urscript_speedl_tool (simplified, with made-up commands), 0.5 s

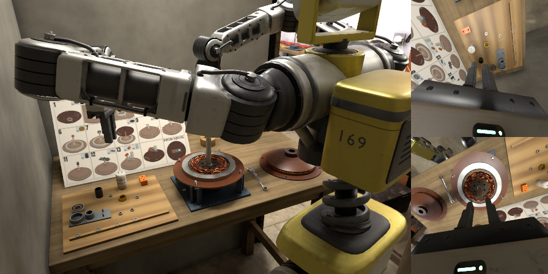R 5 335 793, 0 100 -1, -97 0 -26, 28. L -261 347 747, 0 100 0, -14 0 -99, 14. Base. Camera 542, 0 42 91, 100 1 0

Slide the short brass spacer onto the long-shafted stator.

right: speedl(in_tool([0.000, 0.000, 0.000, 0.00, 0.00, 0.00]), a=5)
right: rq_move(191)
left: speedl(in_tool([0.000, -0.002, 0.000, 0.00, 0.00, 0.00]), a=5)
left: rq_move(223)
set_base([-0.140, 0.008, -0.217])
